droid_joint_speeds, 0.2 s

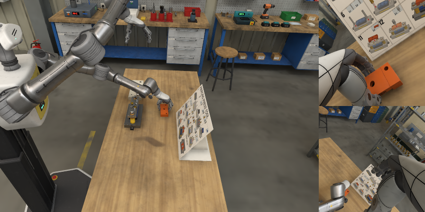R joints 121 22 -68 50 -100 92 -127, 660 129 572, 0 0 -100, 100 0 0, 104, tips 9 -10 133, 25 112 135, 7 113 135, -11 113 131. L joints 60 27 -63 56 46 -47 37, 847 152 28, -1 0 -100, -98 21 1, 50, tips 13 -19 134, 26 -84 135, 7 -85 135, -11 -44 62. Torso joints 832. Base. Camera 495 -1002 1031, 20 75 -63, 97 -24 3

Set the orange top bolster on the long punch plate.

[0.01, 0.01, 0.00, 0.04, 0.00, 0.01, 0.03, 0.00, 0.000, 0.000, 0.000, 0.000, 0.000, 0.000, 0.000, 0.000, 0.000, 0.000, 0.000, 0.000, -0.01, 0.35, 0.14, 0.80, -0.11, -0.49, 0.27, 0.67, 0.000, 0.000, 0.000, 0.000, 0.000, 0.000, 0.000, 0.000, 0.000, 0.000, -0.002, -0.005, 0.001, 0.000, 0.000, 0.00]
